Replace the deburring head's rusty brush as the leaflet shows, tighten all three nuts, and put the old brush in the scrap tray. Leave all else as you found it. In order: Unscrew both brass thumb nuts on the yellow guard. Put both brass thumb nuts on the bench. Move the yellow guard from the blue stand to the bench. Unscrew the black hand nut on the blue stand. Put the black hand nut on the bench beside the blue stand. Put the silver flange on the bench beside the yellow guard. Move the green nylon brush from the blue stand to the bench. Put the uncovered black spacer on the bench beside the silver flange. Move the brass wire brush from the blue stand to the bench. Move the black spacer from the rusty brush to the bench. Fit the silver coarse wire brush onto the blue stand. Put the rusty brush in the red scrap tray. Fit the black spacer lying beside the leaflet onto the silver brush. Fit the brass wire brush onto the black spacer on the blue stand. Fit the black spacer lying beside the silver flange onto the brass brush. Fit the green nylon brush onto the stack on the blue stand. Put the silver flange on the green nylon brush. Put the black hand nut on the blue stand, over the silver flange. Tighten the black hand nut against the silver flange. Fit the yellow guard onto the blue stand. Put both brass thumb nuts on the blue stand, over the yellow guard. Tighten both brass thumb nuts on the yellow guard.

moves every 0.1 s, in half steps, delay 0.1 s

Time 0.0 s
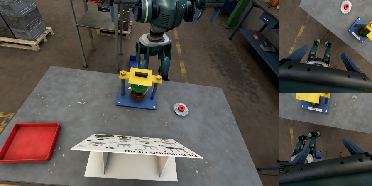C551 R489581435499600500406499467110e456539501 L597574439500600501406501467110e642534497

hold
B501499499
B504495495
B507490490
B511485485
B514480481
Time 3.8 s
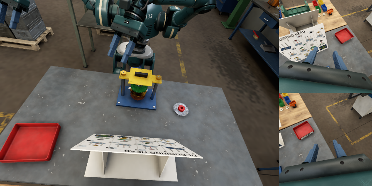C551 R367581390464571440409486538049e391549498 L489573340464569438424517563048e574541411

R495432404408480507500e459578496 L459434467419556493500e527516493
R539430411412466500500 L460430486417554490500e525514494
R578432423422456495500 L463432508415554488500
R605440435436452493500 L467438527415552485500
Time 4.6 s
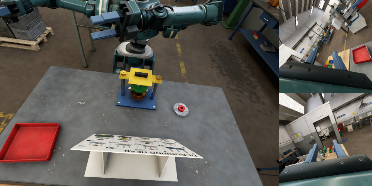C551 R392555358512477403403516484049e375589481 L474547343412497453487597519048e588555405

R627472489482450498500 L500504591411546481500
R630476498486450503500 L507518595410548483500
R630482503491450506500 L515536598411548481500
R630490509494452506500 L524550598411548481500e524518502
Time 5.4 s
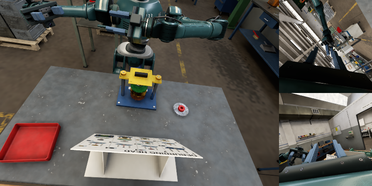C551 R445548359571468437435506424049e377591458 L480561380403508523484553417048e598565404

R623528536508456525500 L569600555419554481500e517502509
R620536539510456530500 L576602546422556481500e516496510
R613546543511458534500 L582600532425558481500e516498510
R607558546514460540500 L586600522427562483500e514498509
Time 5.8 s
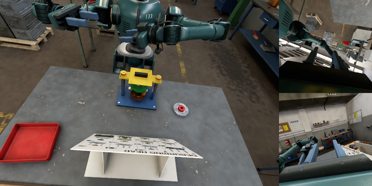C551 R474555367593489466466502406049e383584443 L497584393424545546448499415048e604567406

R599570546517464545500 L593596506428564481500e514498509
R590582546517468551500 L596590495429568480500e513494510
R578596547517470559500 L598582482431572478500e510492510
R562608546517474568500 L595574471434574476500e510492510
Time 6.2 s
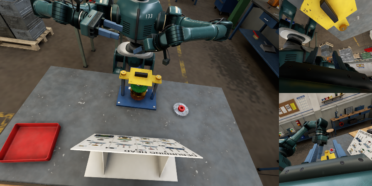C551 R493569376597520489488505401049e390576435 L514602395450574545417474451048e606567408

R544620538515480575500 L591560458435576474500e507492507
R525628531512486583500 L582546449439578476500e507492507
R498628518505492593500 L564530451449570477500e506490509
R476624507500498599500 L544518459459556481500e501490507
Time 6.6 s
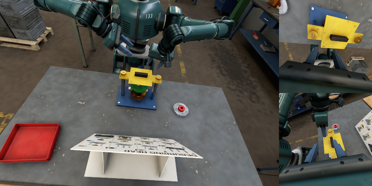C551 R503594384572568508498514401049e404562425 L534616387485596522403481515048e608566410

R466596494492502589500 L526508469470540487500
R465566487488504573500 L514502477480528491500
R470542487488504551500 L507500487489516494500
R480524489490504532500
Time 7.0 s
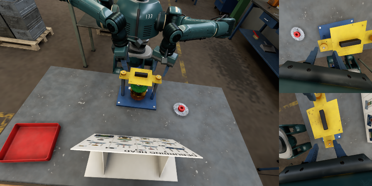C551 R497615384516599505490507401049e425547420 L541618380499600502413498549048e609564411

R487510493493502518500
R497504497
hold
hold
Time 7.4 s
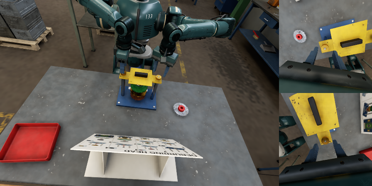C551 R494618382500600500488500401049e432544419 L541618379500600500414500551048e609564411

hold
hold
hold
R501500501
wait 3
R500514500 L500514500
R500526500 L503528500
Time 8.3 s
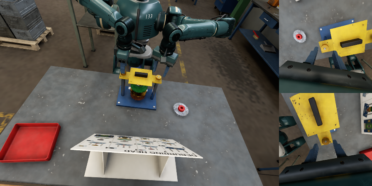C551 R494619382500600500488500401049e432545419 L541619379500600500414500551048e609565411

R501534499 L504536501
R501532499 L503536500
R500524500 L501528501
R499516501 L500518500
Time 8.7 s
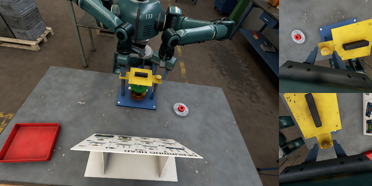C551 R494625382500600500488500401049e432547418 L542625379500600500414500551048e610567410

L500508500
R500504500
L500500500
R500500500501500501468 L500500500500500500468
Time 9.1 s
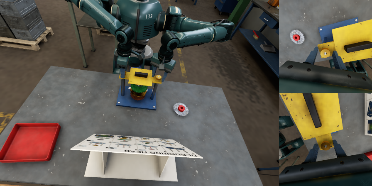C551 R494627382500600500488500401049e432547417 L542628379500600500414500551048e610568410

hold
hold
hold
hold
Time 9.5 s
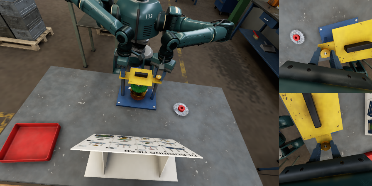C551 R494627382500600500488500401029e433547417 L542628379500600500414500551030e610568410

hold
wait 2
R500500500499456499500 L500500500500454500500
R500500500500410497500 L500500500501410501500e496482504
R500500500500392497500 L500500500501394501500
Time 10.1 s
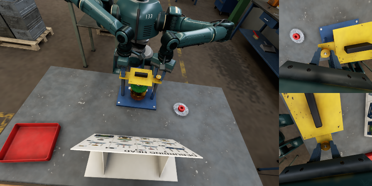C551 R494627382500600500500500400029e432548416 L542628379500600500408500539029e610568410

R500500500500392500500 L500500500500392500500
R500500500500392500500 L499500501500392500500
R500500500499390499500e489522491 L497500500500390503500e496482504
R501500499500392497500 L497500500499392501500
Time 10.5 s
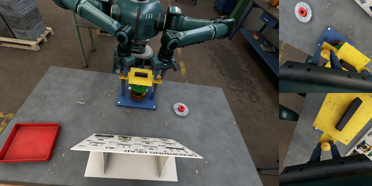C551 R494627382500600500572500431029e428555414 L542628379501600500408501462029e609565411

R501500499500392497500 L497500500499392501500
R501500499500392497500 L497500500499392501500e494482506
R501500499500392497500 L496500499500392503500
R501500499500392497500 L496500499499392501500
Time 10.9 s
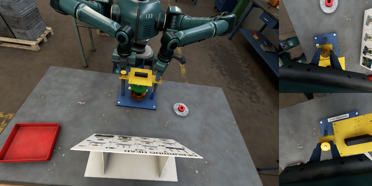C551 R494627382499600500600501504029e426560412 L542628380501600500464501407029e608561412

R501500499500390497500e494520494 L496500499499390501500e493478507
R501500499501392496500 L496500499499392501500
R503500500501392496500 L496500499499392501500
R503500500501390499500 L496500496499390501500e490476507
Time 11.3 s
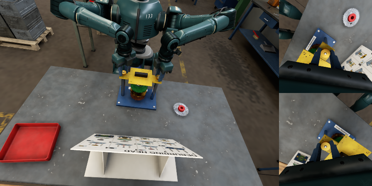C551 R494627382499600500567501574029e425564410 L542628380501600501542501409029e607557413

R503500500501390499500 L496500496497392500500
R503500500503390497500 L496500496497392500500
R503500500503392497500e497516497 L496500496497392500500e486474511
R504500501503390497500 L497500494497390500500e491482508
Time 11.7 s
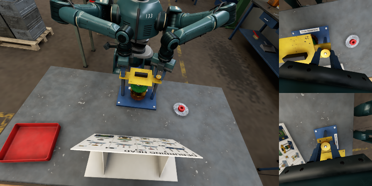C551 R494627382499600499492500600029e424569409 L542628380500600501594500467029e605552414

R504500501501390499500 L499500496497392500500e497494503
R504500501501392499500 L499500496497392500500e501500499
R503500503501392499500 L499500496497392500500
R503500503501390499500 L499500496499390501500e496494501
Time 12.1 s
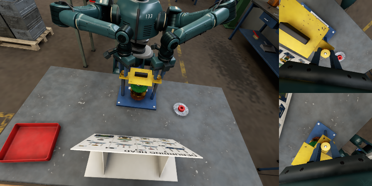C551 R494627382499600499423500564029e424572408 L542627380500600501589500545029e604550415

R503500503501390499500 L499500496499390501500e500502500
R503500503501390499500 L500500497499392501500
R500500503503400500510 L500500497499400501510
R500500503503436500508 L500500497499436499508
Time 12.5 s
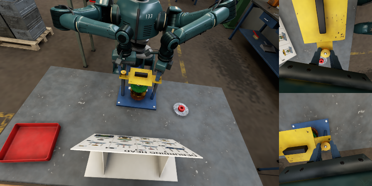C551 R494627382500600499401500488029e424575407 L542627380500600501529499596029e603549416

hold
R500500500501496499500
R500500500501508499500 L500500500499508501500
R500500500500546500500 L500500500499544501500
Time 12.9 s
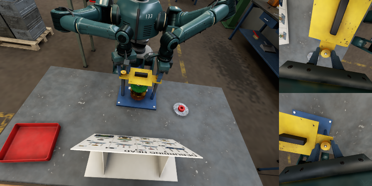C551 R494627382500600500408500461037e423577407 L542627379500600500501500600037e602547416

R501500501499586501500e503482503 L500500500500584500500
R501500501500604500500 L500500500501604499500
R500500500500606500500 L500500500500608500500
R499500499501608501500 L500500500500610500500
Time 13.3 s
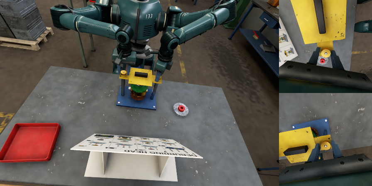C551 R494627382500600500402500521037e423574408 L542627379500600500558500581037e605552414

R501500499501610501500 L500500500500610500500
R501500501500610500500e503480506 L501500499499608499500e509518494
R500500500499608501500 L500500500499608499500
R500498500499608501500 L500500500500608500500
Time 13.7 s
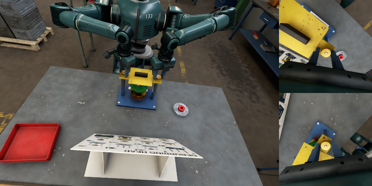C551 R494627382500600500440500580037e424571408 L542627379500600500597500523037e607556413

R500500500500608500500 L500500500501608499500
R500500500500608500500 L500500500500608500500e504514496
R500500500500608500500e501478507 L500500500500608500500
R500500500500608500500 L500500500500608500500
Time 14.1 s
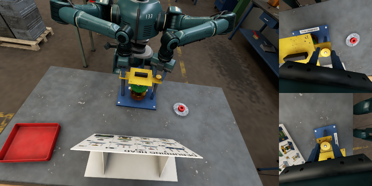C551 R494627382500600500526500597037e424566410 L542627379500600500578500438037e608561412

R500500500501608501500 L500500500500608500500
R500500500501608501500 L500500500500608500500
R500500500500608500500e507474507 L500500500500608500500e503512497
R500500500499608501500 L500500500499608499500
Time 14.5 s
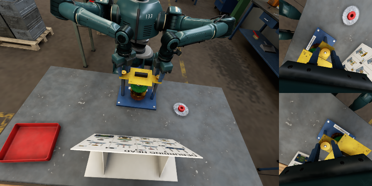C551 R494627382500600501582500557037e425564410 L542627379500600500520500402037e609565411

R500500500499608501500 L500500500499608499500
R500500500501608501500 L500502500501608499500
R500500500501610501500 L500500500501608499500e503512497
R500500500500608500500 L500500500500608500500
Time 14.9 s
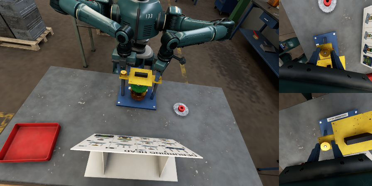C551 R494627382500600501596500471037e427557413 L542627379500600500435500424037e610568410

R500498500499608501500e513470513 L501500501500610500500
R501498501500608500500 L501500501500610500500
R500500500500610500500 L500500500500608500500e500508497
R500500500501608501500 L500500500499608499500
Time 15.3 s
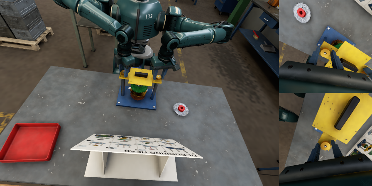C551 R494626382500600500554500416037e429552415 L542627379500600500401500485037e611571409

R500500500501602501500 L499500499499602499500
R500500500500562500500 L500502500501562499500
R500500500500524500500 L500500500500524500500
L500500500500504500500
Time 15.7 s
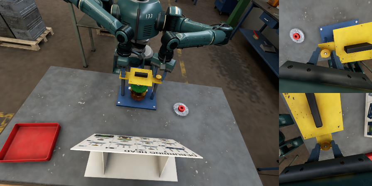C551 R494627382500600500488500401037e432548417 L542627379500600500414500550037e611573409

R500500500500500500480 L500500500500500500480
hold
hold
hold
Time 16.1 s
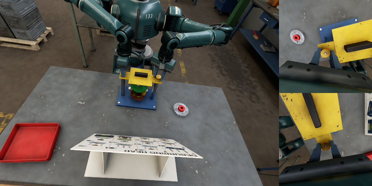C551 R494627382500600500488500401029e432548417 L542627379500600500414500551029e611573409

hold
hold
R500500500500454500500 L500500500500454500500
R500500500500410500500 L500500500500410500500e497486503
R500500500500392500500 L500500500500392500500
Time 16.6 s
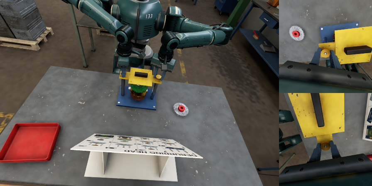C551 R494627382500600500510500401029e432549416 L542627379500600500405500530029e611573409

R500500500500392500500 L500500500500392500500
R500500500501392499500 L499500501500392500500e497484503
R500500500500392497500 L497500500501392501500
R500500500500392497500e490522493 L497500500500392503500
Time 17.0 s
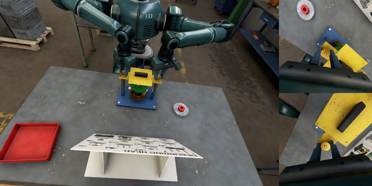C551 R494627382500600500584500446029e428556413 L542627379500600500417501444029e610569410

R501500499500390497500 L497500500499392501500
R501500499500390497500 L497500500499392501500e496482504
R501500499500392497500 L496500499499390501500
R501500499500392497500 L496500499499390501500
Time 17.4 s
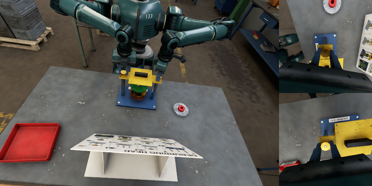C551 R494627382499600500599501514029e426560412 L542627380501600500473500404029e610567410

R501500499500392497500 L496500499500392503500e497484506
R501500499500390497500 L496500499499390501500
R503500500501390496500 L497500497499390501500
R503500500501390496500e496516496 L497500497499392501500e494482506
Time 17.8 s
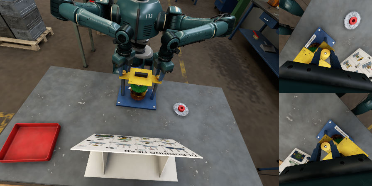C551 R494626382499600500559501581029e425565410 L542627380501600501551500414029e609563411

R503500500501390499500 L497500497499392501500
R503500500501390499500 L497500497499390501500
R503500500503392497500 L497500497499392501500e493478507
R503500500503392497500 L497500497499392501500
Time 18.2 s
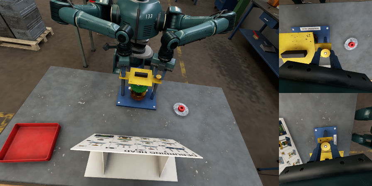C551 R494626382499600499482500598029e424568409 L542627380500600501597500477029e608560412

R504500501501392499500 L497500497499392501500
R504500501501390499500 L499500496499390501500
R503500503501390499500e500510497 L499500496499392501500e489474508
R503500503501390499500 L499500496499390501500
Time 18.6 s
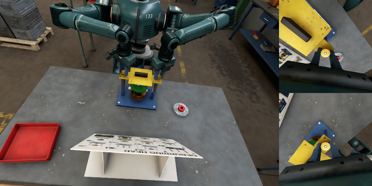C551 R494626382500600499417500555029e424573408 L542627380500600501584499554029e606555414

R503500503501392499500 L499500496497390500500
R503500503501392499500 L500500497497392500500
R500500503501398499510 L500500497499400501510
R500500503501434499508 L500500497499436501508
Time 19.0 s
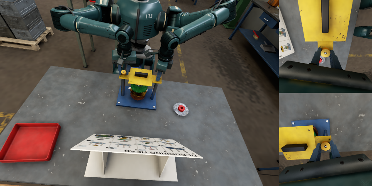C551 R494626382500600500405500470032e424576407 L542627380500600500511500599033e603549416

L499500499500476500500
L500500500500496500500
R500500500501508501500 L500500500500508500500
R500500500501544501500e501488501 L500500500500544500500e504504499
